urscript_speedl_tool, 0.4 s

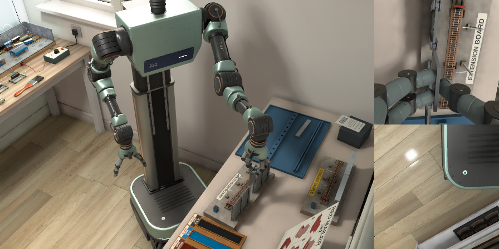R -337 1470 1447, 0 100 0, 89 0 47, 126, tips 0 -75 146, 12 74 147, -12 74 147. L 206 1171 1130, -4 100 7, -82 -8 56, 0, tips 0 9 145, 12 -8 144, -12 -9 144. Base. Camera 2139, -3 64 77, 100 4 0

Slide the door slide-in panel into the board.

speedl(in_tool([0.000, 0.000, 0.000, 0.00, 0.00, 0.00]), a=5) # right
rq_move(0) # right
set_thumb([0.000, 0.000, 0.000]) # right
set_index([0.000, 0.000, 0.000]) # right
set_middle([0.000, 0.000, 0.000]) # right
speedl(in_tool([-0.002, -0.006, 0.065, 0.00, 0.05, 0.00]), a=5) # left
rq_move(255) # left
set_thumb([0.000, 0.000, 0.000]) # left
set_index([0.000, 0.000, 0.000]) # left
set_middle([0.000, 0.000, 0.000]) # left
set_base([0.000, 0.000, 0.000])
